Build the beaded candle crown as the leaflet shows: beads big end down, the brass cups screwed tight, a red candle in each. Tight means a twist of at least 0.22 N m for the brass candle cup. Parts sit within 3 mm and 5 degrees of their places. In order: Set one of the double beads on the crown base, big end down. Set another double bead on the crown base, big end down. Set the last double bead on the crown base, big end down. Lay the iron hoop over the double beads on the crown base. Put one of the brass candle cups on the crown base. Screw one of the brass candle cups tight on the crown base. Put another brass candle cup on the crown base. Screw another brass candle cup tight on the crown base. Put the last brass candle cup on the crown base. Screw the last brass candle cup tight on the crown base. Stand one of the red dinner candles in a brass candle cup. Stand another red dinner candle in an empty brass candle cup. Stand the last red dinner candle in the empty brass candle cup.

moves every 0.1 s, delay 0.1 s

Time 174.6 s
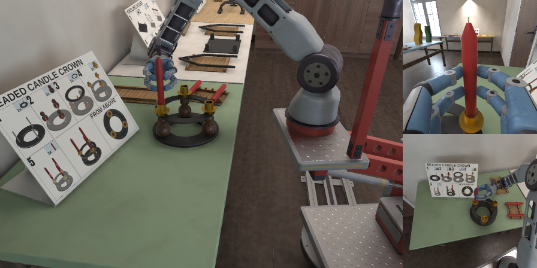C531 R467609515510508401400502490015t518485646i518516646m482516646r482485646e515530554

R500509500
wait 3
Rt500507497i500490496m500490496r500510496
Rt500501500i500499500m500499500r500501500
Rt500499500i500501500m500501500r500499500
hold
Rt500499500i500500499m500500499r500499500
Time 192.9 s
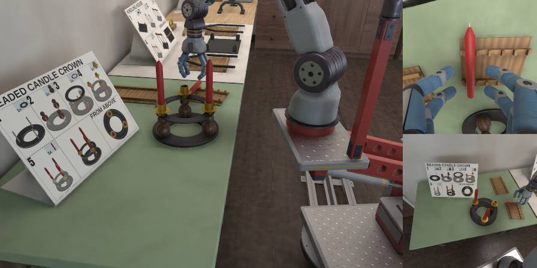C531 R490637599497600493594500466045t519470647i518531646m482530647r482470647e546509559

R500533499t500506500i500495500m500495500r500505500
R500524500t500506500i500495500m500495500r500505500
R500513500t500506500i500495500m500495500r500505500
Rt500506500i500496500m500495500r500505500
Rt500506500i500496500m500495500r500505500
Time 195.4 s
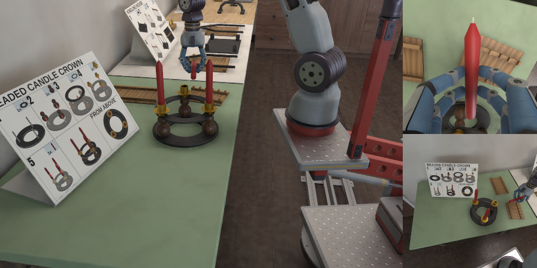C531 R490627596501600492599500512015t518488647i518519646m482517647r482486646e548506554

R496472489500453500500
R495472487500449500500
R494470486500446500500
R493471485500445500500
R493471485500446499500
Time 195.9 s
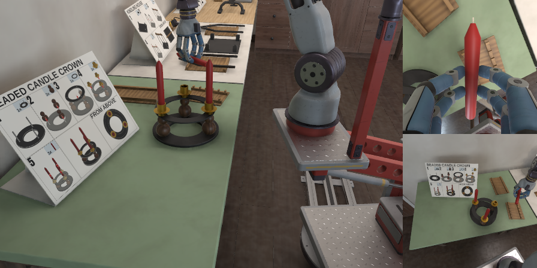C531 R487612589506600496553500585015t518488647i518519646m482517647r482486646e552502546

R492472484500446499500
R491473483500446499500
R491474482499446500500
R491476480499446501500
R492479478498448503500
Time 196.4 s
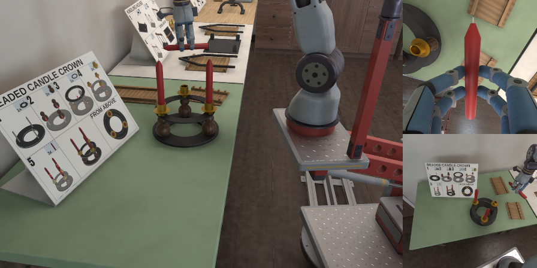C531 R483598581507600503461500592015t518488647i518519646m482517647r482486646e556499539

R495484479493455508500
R497488483487462513500
R499492486481468516500
R500496486477472516500
R500499484470473515500
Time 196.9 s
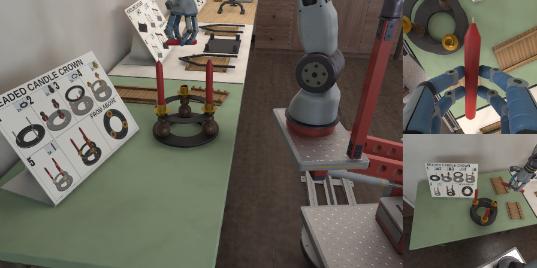C531 R481593571489597478413501549015t518488647i518519646m482517647r482486646e563497538

R500501481464474514500
R501504478457478514500
R502507475452484513500
R503511473448491512500
R504513472448497510500
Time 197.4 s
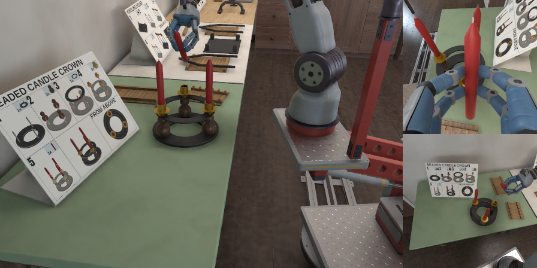C531 R482593557486552416401500516015t518488647i518519646m482517647r482486646e549507558

R505515474458500507500
R504514478472500504500
R503509486486500502500
hold
hold
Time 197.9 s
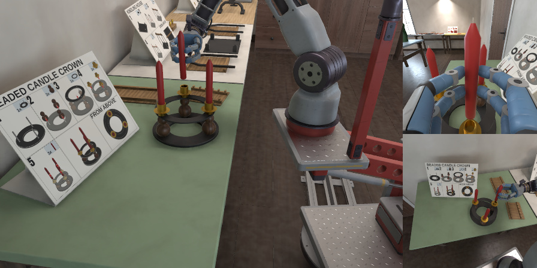C531 R483597547484511402401500517015t518488647i518519646m482517647r482486646e539518568

hold
R501500500t500514494i499478491m499479491r499518492
hold
R501500499
R501501499
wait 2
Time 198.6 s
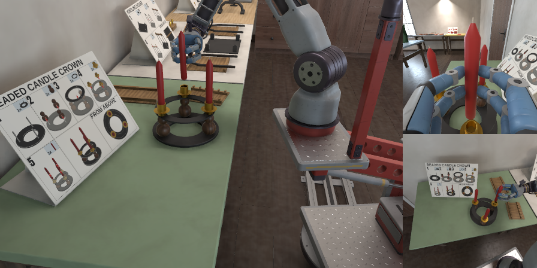C531 R484598547484511402401500516015t519487647i518519646m482517647r482486646e539518568

hold
R501508503499500501500
R501515505498500502500
R501517506497500503500
R501513504
R501511502
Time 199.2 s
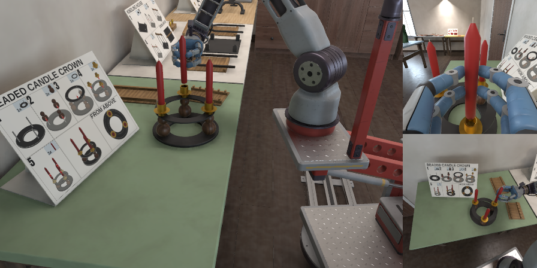C531 R484603549483508402401498516015t519487647i518519646m482517647r482486646e536523572

R500510500
R500510500
R500511500
R500513500
R500513500
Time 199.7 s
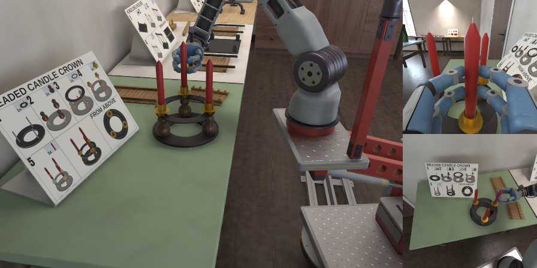C531 R484608549483508402401497516015t519487647i518519646m482518647r482486646e534525574

R500509500
hold
hold
Rt500511496i499483494m499484494r499513495
Rt500504498i500494498m500494498r500505498
Rt500499500i500501500m500501500r500499500
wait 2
Rt500499500i500500499m500501500r500499500
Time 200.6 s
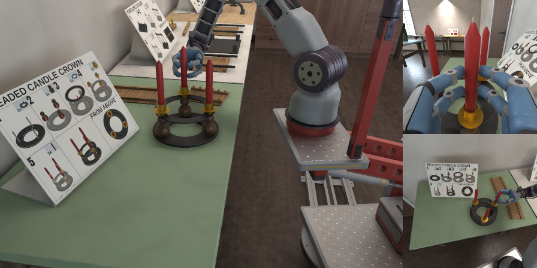C531 R484611549483508402401497516019t519486647i518521647m482520647r482484647e533527576

Rt500497500i500502500m500502500r500497500
Rt500491500i500507500m500506500r500493500
Rt500489499i500510500m500509499r500491500
Rt500489499i500511500m500510499r500489500
Rt500490500i500511500m500511500r500489500
Rt500490500i500511500m500511500r500488500
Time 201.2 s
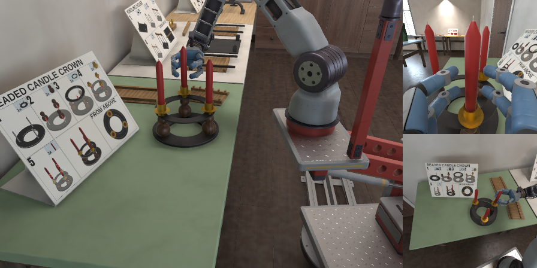C531 R484611549483508402401497516040t519474647i518530647m482528646r482475647e533527576

Rt500491500i500509500m500509500r500491500
Ri500504500m500505500
Rm500501500
Ri500499500m500499500
Ri500498500
R500500501i500497500
R501500503
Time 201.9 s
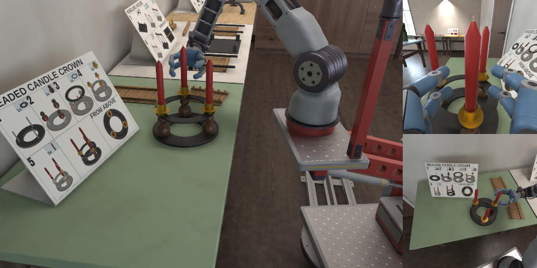C531 R484611549483508402401497516062t519462647i518540647m482539647r482463647e533527576

R503498514
R505496527
R507491540
R508486546
R507485540
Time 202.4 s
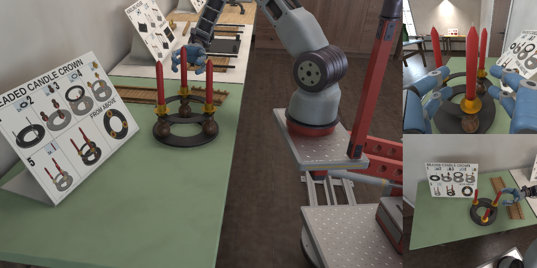C531 R486609562483508402401497517060t519462647i518538647m482538647r482463647e537529582

R504488527
R502493513
hold
hold
hold
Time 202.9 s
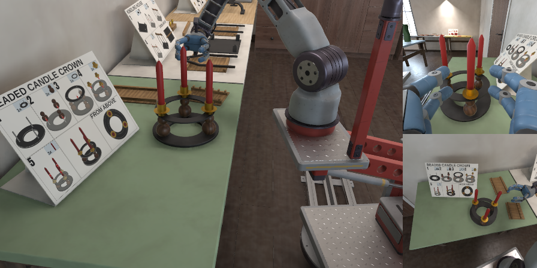C531 R488604572483508402401497516060t519462647i518538647m482538647r482463647e539529584

hold
hold
R499500500
hold
hold
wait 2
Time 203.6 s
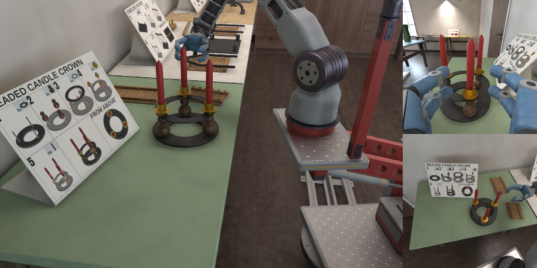C531 R488604571483508402401497516060t519462647i518538647m482538647r482463647e539530584

hold
hold
hold
hold
hold
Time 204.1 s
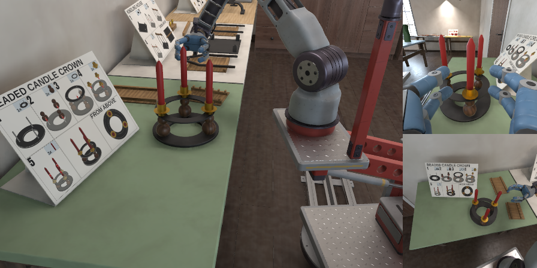C531 R488604571483508402401497516060t519462647i518538647m482538647r482463647e539530584

done
